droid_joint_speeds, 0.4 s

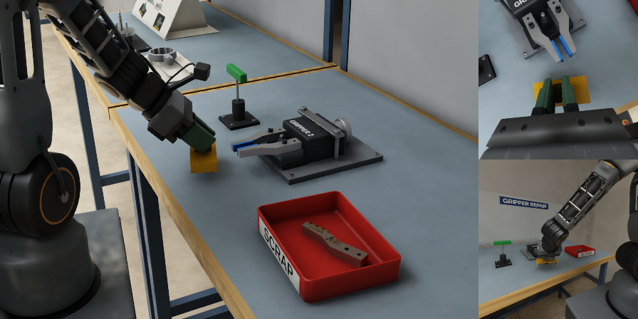R joints -55 1 141 -71 42 -57, 348 206 63, 69 -12 -72, -18 -98 -1, 15. Torso joints 421. Base. Camera 177 -724 509, 22 86 -46, 96 -26 -3

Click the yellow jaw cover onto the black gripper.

[0.38, -0.25, -0.30, 0.40, -0.17, -1.09, 1.00, 0.000, 0.000, 0.000, 0.000]
